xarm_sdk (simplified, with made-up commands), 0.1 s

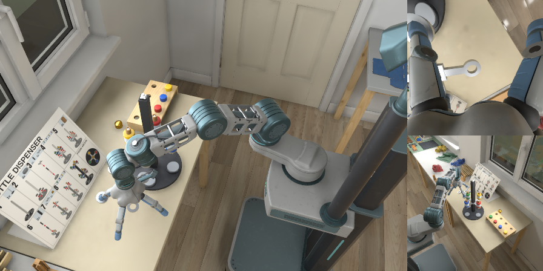R 605 315 124, 0 1 -100, -3 100 1, 160, tips 0 -117 144, 120 0 140, 0 121 140, -113 0 147. Base. Camera 219 819 1281, 16 -60 -78, -96 -29 2
arm.set_servo_cartesian([605.3, 314.7, 124.1, 179.6, -0.2, -178.0])
arm.set_gripper_position(850)
arm.move_thumb(0.0, -117.4, 144.0)
arm.move_index(120.4, 0.0, 140.1)
arm.move_middle(0.0, 121.1, 139.6)
arm.move_ring(-113.5, 0.0, 146.8)
base.move(0.0, 0.0, 0.0)

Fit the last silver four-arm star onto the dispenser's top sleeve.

arm.set_servo_cartesian([595.3, 306.5, 180.2, 179.6, -0.2, -176.3])
arm.move_thumb(0.0, -137.0, 122.4)
arm.move_index(121.6, 0.0, 139.0)
arm.move_middle(0.0, 121.5, 139.2)
arm.move_ring(-140.9, 0.0, 114.3)
base.move(-0.1, 0.0, 0.0)
